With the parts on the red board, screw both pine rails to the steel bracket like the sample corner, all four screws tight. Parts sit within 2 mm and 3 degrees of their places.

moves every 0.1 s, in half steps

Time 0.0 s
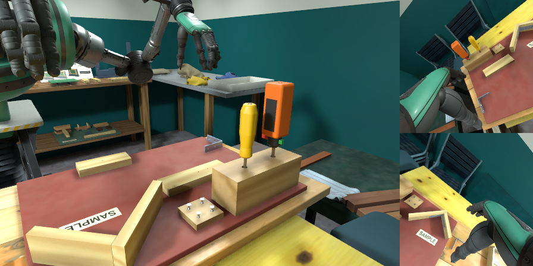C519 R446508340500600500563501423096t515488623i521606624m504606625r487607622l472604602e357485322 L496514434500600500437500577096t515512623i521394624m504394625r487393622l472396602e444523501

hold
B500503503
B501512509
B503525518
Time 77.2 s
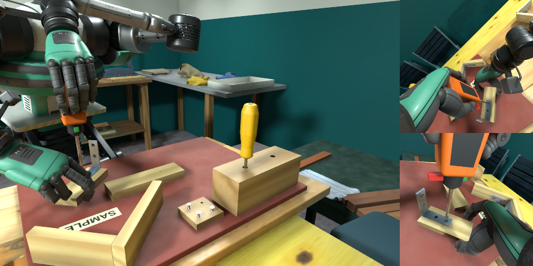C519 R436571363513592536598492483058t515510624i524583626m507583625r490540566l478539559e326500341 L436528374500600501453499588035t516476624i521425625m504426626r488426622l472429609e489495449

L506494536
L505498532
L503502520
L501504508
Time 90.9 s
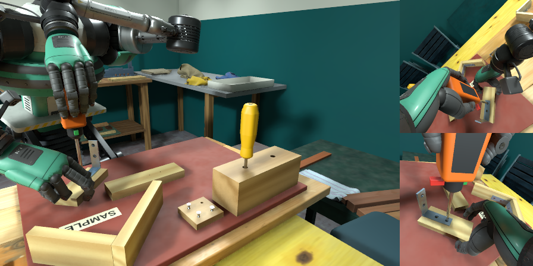C519 R436571363513592536598492483058t515510624i524583626m507583625r490540566l478539559e326500341 L436530373500600501453499588035t516476624i521425625m504426626r488426622l472429609e489496449

hold
L501498502
hold
hold
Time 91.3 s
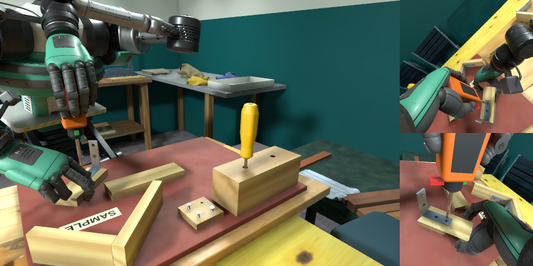C519 R436571363513592536598492483058t515510624i524583626m507583625r490540566l478539559e326500341 L436530373500600501453499588035t516476624i521425625m504426626r488426622l472429609e489496449

hold
hold
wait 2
L498500501
L498504501
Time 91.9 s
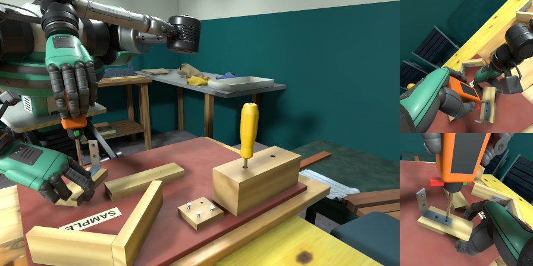C519 R436571363513592536598492483058t515510624i524583626m507583625r490540566l478539559e326500341 L436530373500600501453499588035t516476624i521425625m504426626r488426622l472429609e489496449

L498506501
L501508502
hold
L501506502
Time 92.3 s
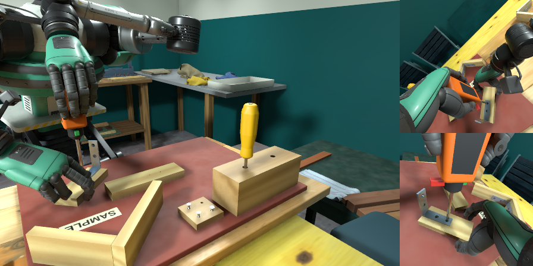C519 R436571363514592536598492483058t515510624i524583626m507583625r490540566l478539559e326500341 L436530373500600501453499588035t516476624i521425625m504426626r487427622l472429609e489496449

hold
hold
hold
hold
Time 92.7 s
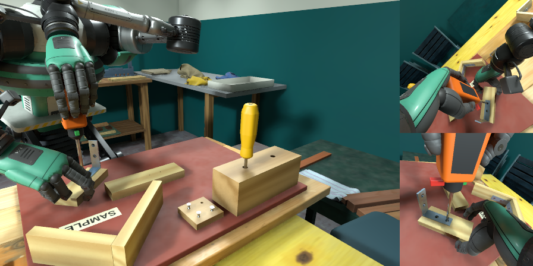C519 R436571363513592536598492483058t515510624i524583626m507583625r490540566l478539559e326500341 L436530373500600501453499588035t516476624i521425625m504426626r487427622l472429609e489496449

hold
Lt500459481
hold
hold
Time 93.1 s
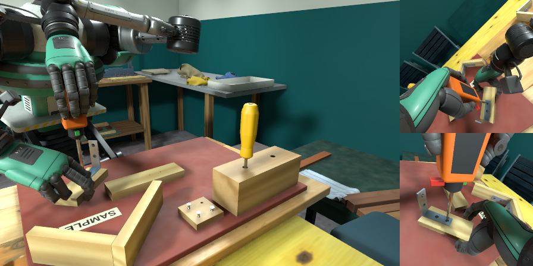C519 R436571363513592536598492483058t515510624i524583626m507583625r490540566l478539559e326500341 L436530373500600501453499588036t515476624i521425625m504426626r487427622l472429609e489496449

hold
hold
hold
hold
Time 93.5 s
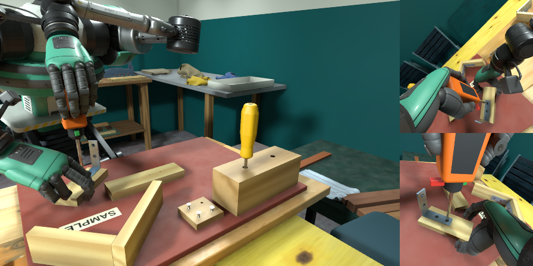C519 R436571363513592536598492483058t515510624i524583626m507583625r490540566l478539559e326500341 L436530373500600501453499588036t515476624i521425625m504426626r487427622l472429609e489496449

hold
hold
hold
hold
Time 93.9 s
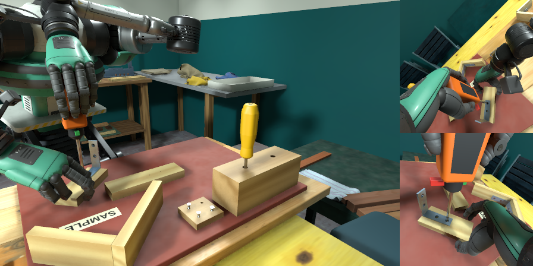C519 R436571363513592536598492483058t515510624i524583626m507583625r490540566l478539559e326500341 L436530373500600501453499588036t515476624i521425625m504426626r487426622l472429609e489496449

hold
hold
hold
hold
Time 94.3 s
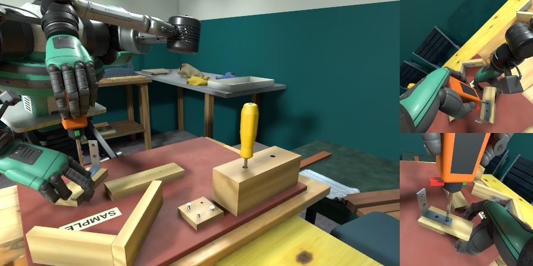C519 R436570363513592536598492483058t515510624i524583626m507583625r490540566l478539559e326500341 L436530373500600501453499588036t515476624i521425625m504426626r487426622l472429609e489496449

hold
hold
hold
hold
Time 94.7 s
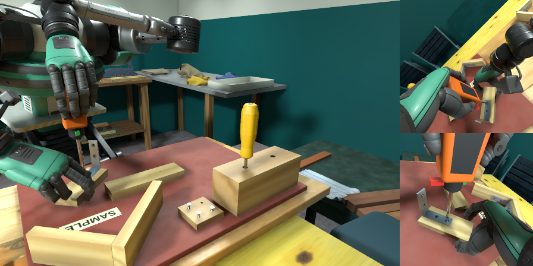C519 R436570363513592536598492483058t515510624i524583626m507583625r490540566l478539559e326500341 L436530373500600501453499588036t515476624i521425625m504426626r487426622l472429609e489496449

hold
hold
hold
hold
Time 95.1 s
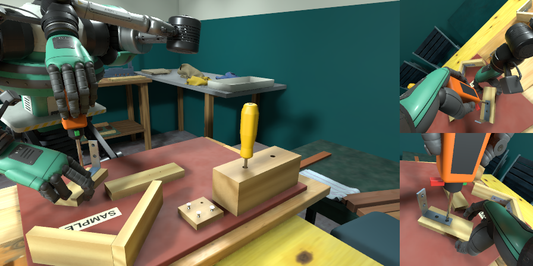C519 R436570363513592536598492483058t515510624i524583626m507583625r490540566l478539559e326500341 L436530373500600501453500588036t515476624i521425625m504426626r487426622l472429609e489496449

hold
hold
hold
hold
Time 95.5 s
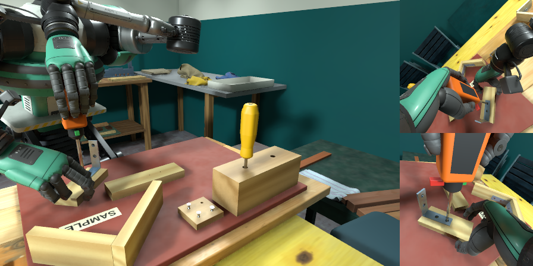C519 R436570363513592536598492483058t515510624i524583626m507583625r490540566l478539559e326500341 L436530373500600501453499588036t515476624i521425625m504426626r487426622l472429609e489496449

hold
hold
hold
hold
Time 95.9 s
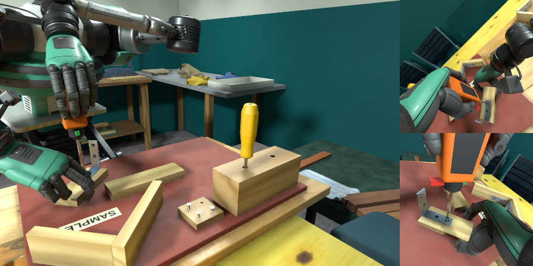C519 R436570363513592536598492483058t515510624i524583626m507583625r490540566l478539559e326500341 L436530373500600501453499588036t515476624i521425625m504426626r487426622l472429609e489496449

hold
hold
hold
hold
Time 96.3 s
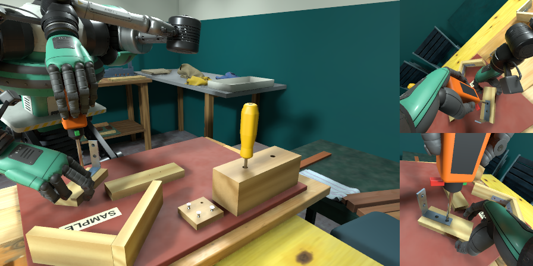C519 R436570363513592536598492483058t515510624i524583626m507583625r490540566l478539559e326500341 L436530373500600501453499588036t515476624i521425625m504426626r487426622l472429609e489496449

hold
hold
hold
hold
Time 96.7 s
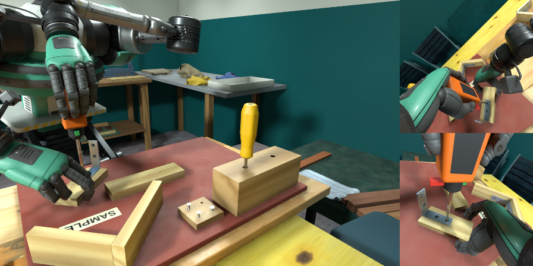C519 R436570363513592536598492483058t515510624i524583626m507583625r490540566l478539559e326500341 L436530373500600501453499588036t515476624i521425625m504426626r487426622l472429609e489496449

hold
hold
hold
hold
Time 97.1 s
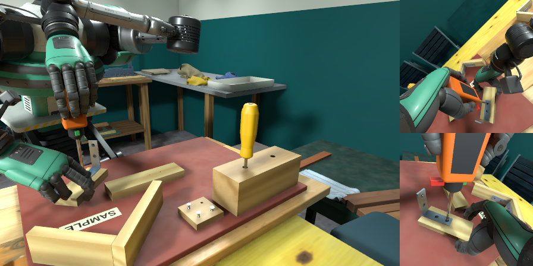C519 R436570363513592536598492483058t515510624i524583626m507583625r490540566l478539559e326500341 L436530373500600501453499588036t515476624i521425625m504426626r487426622l472429609e489496449

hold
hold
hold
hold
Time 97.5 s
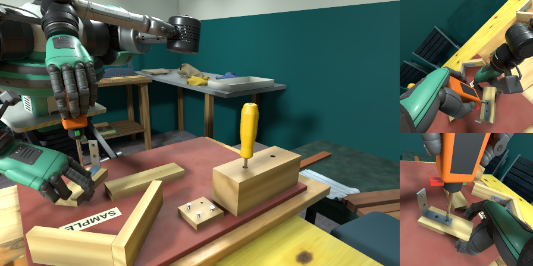C519 R436570363513592536598492483058t515510624i524583626m507583625r490540566l478539559e326500341 L436530373500600501453499588036t515476624i521425625m504426626r487426622l472429609e489496449

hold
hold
Lt502458482m500519493
hold
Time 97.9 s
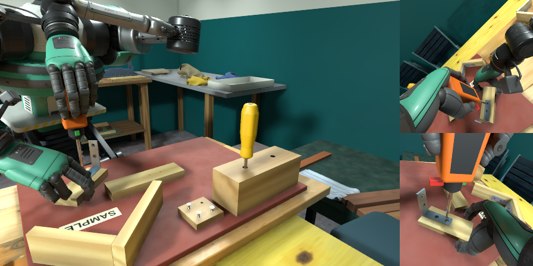C519 R436570363513592536598492483058t515510624i524583626m507583625r490540566l478539559e326500341 L436530373500600501453499588035t515476624i521425625m503426626r487427621l472429609e489496449

hold
hold
hold
hold
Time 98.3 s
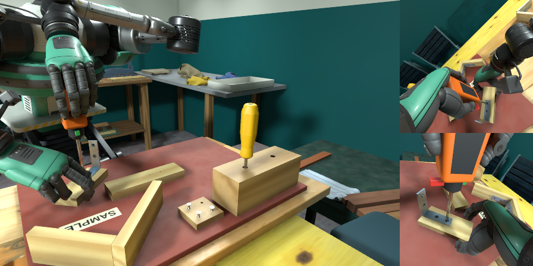C519 R436570363513592536598492483058t515510624i524583626m507583625r490540566l478539559e326500341 L436530373500600501453499588035t515476624i521425625m503426626r487427621l472429609e489497449

hold
L498506501
hold
L497506499
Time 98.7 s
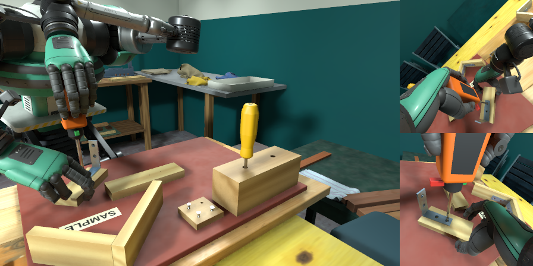C519 R436570363513592536598492483058t515510624i524583626m507583625r490540566l478539559e326500341 L436530373500600501453499588035t515476624i521425625m503426626r487427621l472429609e489497449

hold
hold
hold
hold
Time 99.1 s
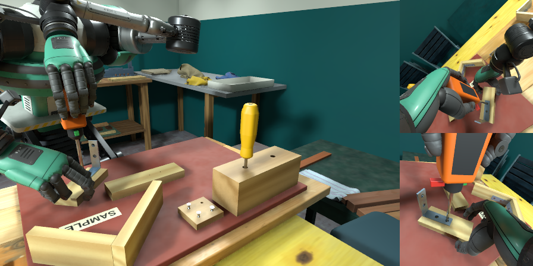C519 R436570363513592536598492483058t515510624i524583626m507583625r490540566l478539559e326500341 L436530373500600501453499588035t515476624i521425625m503426626r487427621l472429609e489496449

hold
hold
hold
hold
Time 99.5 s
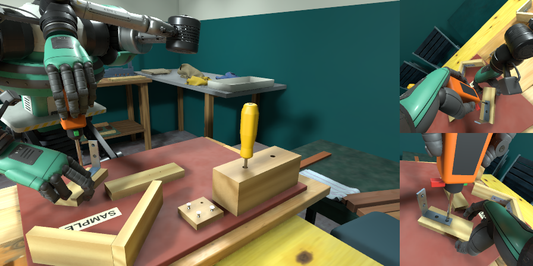C519 R436570363513592536598492483058t515510624i524583626m507583625r490540566l478539559e326500341 L436530373500600501453500588035t515476624i521425625m503426626r487427621l472429609e489496449

hold
hold
hold
hold
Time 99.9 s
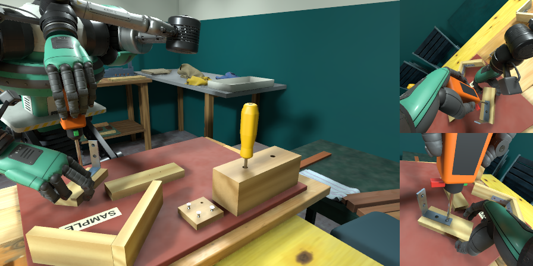C519 R436570363513592536598492483058t515510624i524583626m507583625r490540566l478539559e326500341 L435530373500600501453500588035t515476624i521425625m503426626r487427621l472429609e489496449

L499506503
hold
Lt500458481r501507499
L498506501
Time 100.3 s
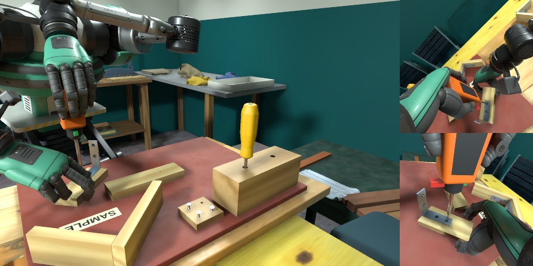C519 R436570363514592536598492483058t515510624i524583626m507583625r490540566l478539559e326500341 L435530373500600501453500588035t515476624i521425625m503426626r487427621l472429609e489496449

hold
hold
hold
hold
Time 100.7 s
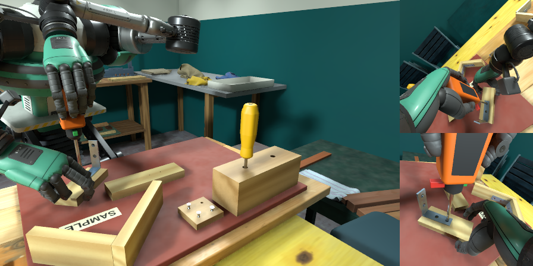C519 R436570363514592536598492483058t515510624i524583626m507583625r490540566l478539559e326500341 L435530373500600501453499588035t515476624i521425625m503426626r487427622l472429609e489496449

hold
hold
hold
hold
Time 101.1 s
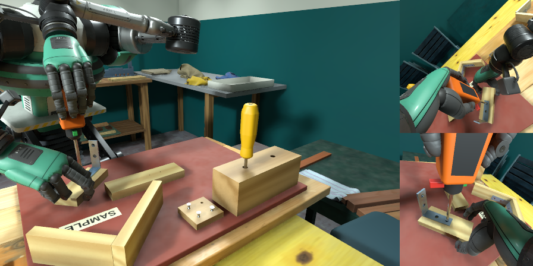C519 R436570363514592536598492483058t515510624i524583626m507583625r490540566l478539559e326500341 L435530373500600501453499588035t515476624i521425625m503426626r487427622l472429609e489497449

hold
hold
hold
hold
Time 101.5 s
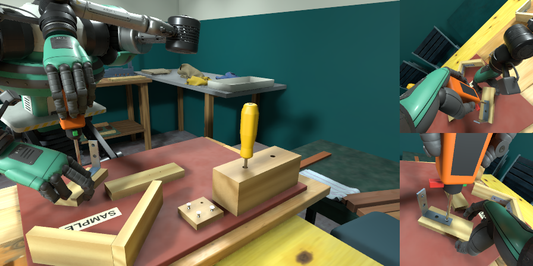C519 R436570363514592536598492483058t515510624i524583626m507583625r490540566l478539559e326500341 L435530373500600501453499588035t515476624i521425625m503426626r487427622l472429609e489497449

L501506502
hold
hold
hold
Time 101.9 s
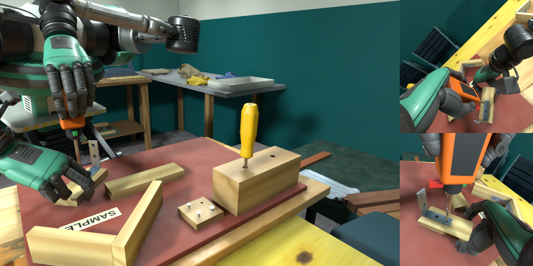C519 R436570363514592536598492483058t515510624i524583626m507583625r490540566l478539559e326500341 L435530373500600501453499588035t515476624i521425625m503426626r488427622l472429609e489497449

hold
hold
hold
L501504502
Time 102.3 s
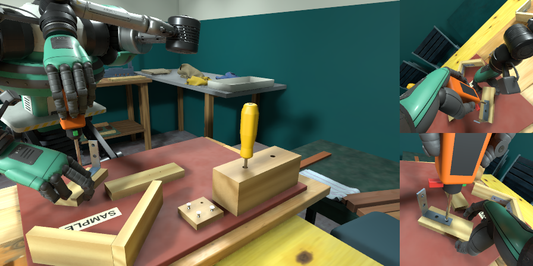C519 R436570363514592536598492483058t515510624i524583626m507583625r490540566l478539559e326500341 L435530373500600501453499588035t515476624i521425625m503426626r487427622l472429609e489497449

hold
hold
hold
hold
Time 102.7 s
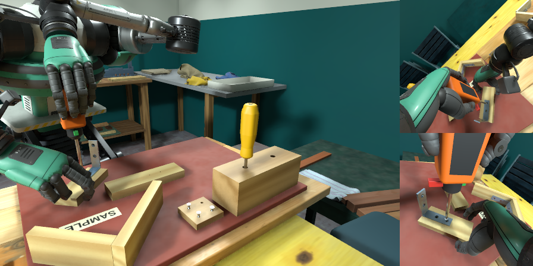C519 R436570363513592536598492483058t515510624i524583626m507583625r490540566l478539559e326500341 L435530373500600501453499588035t515476624i521425625m503426626r487427622l472429609e489496449

hold
hold
hold
hold
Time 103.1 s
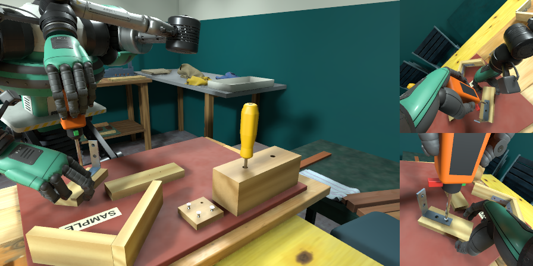C519 R436570363513592536598492483058t515510624i524583626m507583625r490540566l478539559e326500341 L435530373500600501453499588035t515476624i521425625m503426626r487427622l472429609e489496449

hold
hold
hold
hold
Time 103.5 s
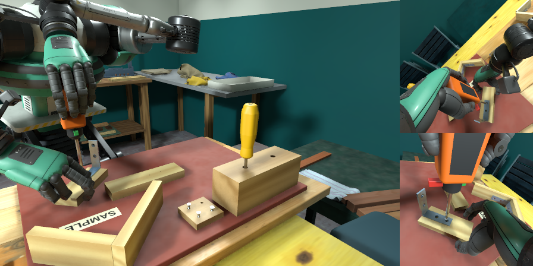C519 R436570363513592536598492483058t515510624i524583626m507583625r490540566l478539559e326500341 L435530373500600501453499588035t515476624i521425625m503426626r487427622l472429609e489496449

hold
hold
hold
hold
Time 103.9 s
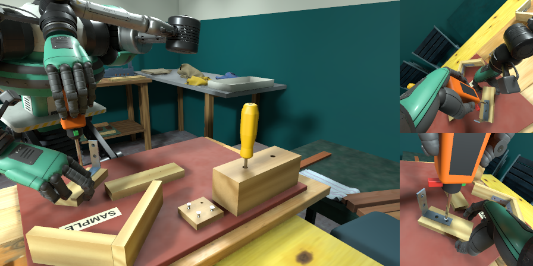C519 R436570363513592536598492483058t515510624i524583626m507583625r490540566l478539559e326500341 L435530373500600501453499588035t515476624i521425625m503426626r487427622l472429609e489496449

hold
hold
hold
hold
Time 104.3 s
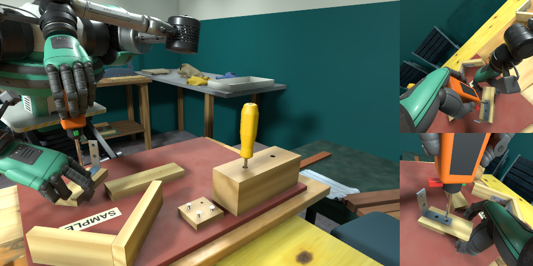C519 R436570363513592536598492483058t515510624i524583626m507583625r490540566l478539559e326500341 L435530373500600501453499588035t515476624i521425625m503426626r487427622l472429609e489496449

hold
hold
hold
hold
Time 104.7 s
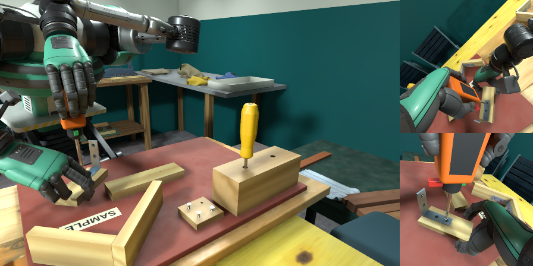C519 R436570363513592536598492483058t515510624i524583626m507583625r490540566l478539559e326500341 L435530373500600501453499588035t515476624i521425625m503426626r487427622l472429609e489496449

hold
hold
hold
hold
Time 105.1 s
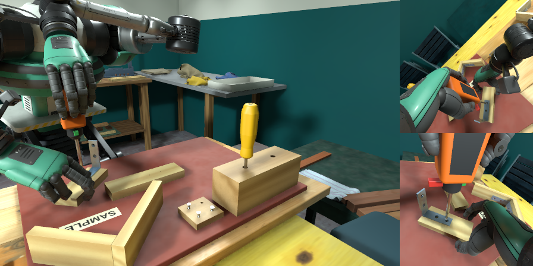C519 R436570363513592536598492483058t515510624i524583626m507583625r490540566l478539559e326500341 L435530373500600501453499588035t515476624i521425625m503426626r487427622l472429609e489496449

L500500500
L500498500
L500496500
hold
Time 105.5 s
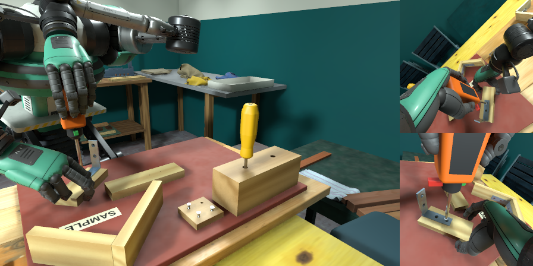C519 R436571363513592536598492483058t515510624i524583626m507583625r490540566l478539559e326500341 L435530373500600502453499588036t515476624i521425625m503426626r487427622l472429609e489496449

hold
L500498500498500501500
L502498499
L503498501498500501500
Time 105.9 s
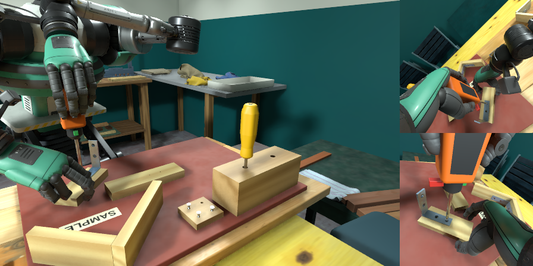C519 R436570363513592536598492483058t515510624i524583626m507583625r490540566l478539559e326500341 L435530373499600501453499588036t515476624i521425625m503426626r487427622l472429609e489497449

L503496501
L503496501498500501500
hold
L500498500498500501500
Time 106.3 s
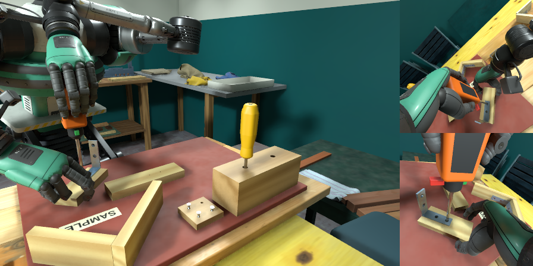C519 R436571363513592536598492483058t515510624i524583626m507583625r490540566l478539559e326500341 L436530373499600500453500588036t515476624i521425625m503426626r487427622l472429609e490497450

hold
hold
L499498503
hold
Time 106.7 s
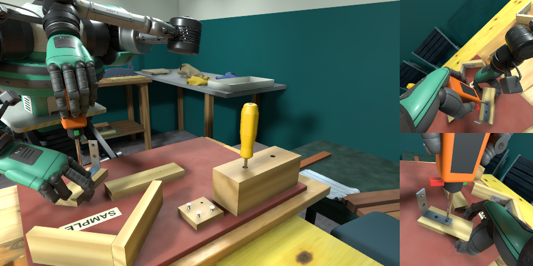C519 R436571363513592536598492483058t515510624i524583626m507583625r490540566l478539559e326500341 L436530373499600499453500588036t515476624i521425625m503426626r487427622l472429609e490497450

hold
L498498501
hold
hold
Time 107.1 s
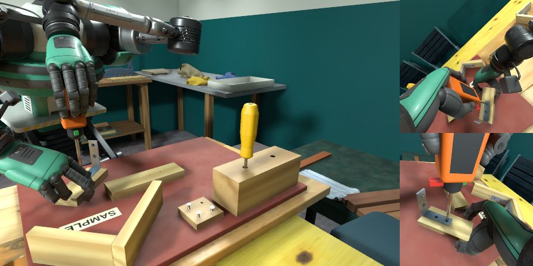C519 R436571363513592536598492483058t515510624i524583626m507583625r490540566l478539559e326500341 L436530373499600499453500588036t515476624i521425625m503426626r487427622l472429609e490497450

hold
L501498502
hold
hold
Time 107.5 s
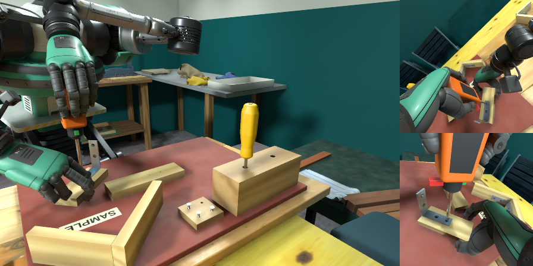C519 R436571363513592536598492483058t515510624i524583626m507583625r490540566l478539559e326500341 L436530373499600499453500588035t515476624i521425625m503426626r487427622l472429609e490497450

hold
hold
hold
hold
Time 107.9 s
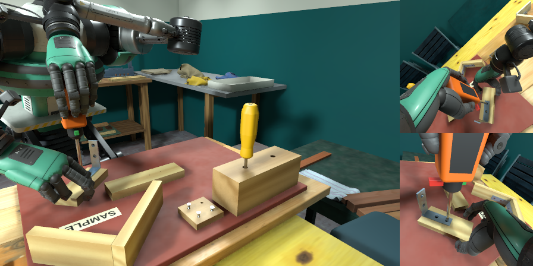C519 R436571363513592536598492483058t515510624i524583626m507583625r490540566l478539559e326500341 L436530373499600499453500588035t515476624i521425625m503426626r487427622l472429609e490497450

hold
L501500502
hold
hold
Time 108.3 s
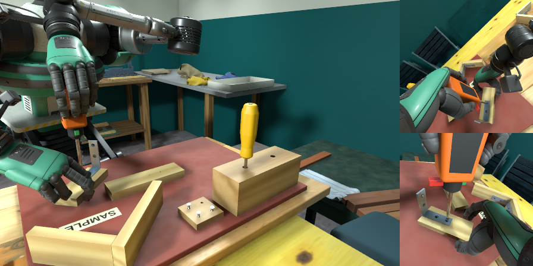C519 R436571363513592536598492483058t515510624i524583626m507583625r490540566l478539559e326500341 L436530373499600499453500588035t515476624i521425625m503426626r488427622l472429609e490497450

hold
hold
hold
hold
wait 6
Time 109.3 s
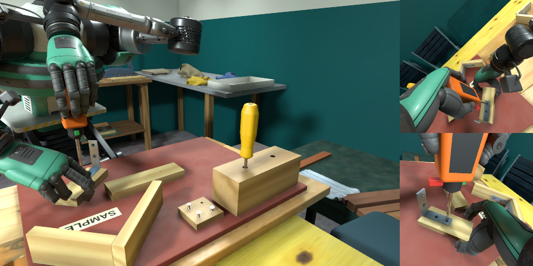C519 R436571363513592536598492483058t515510624i524583626m507583625r490540566l478539559e326500341 L436530373499600499453500588035t515476624i521425625m503426626r488427622l472429609e490497450

hold
L498502501
L498504501m502519493r500507498
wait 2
L500506500
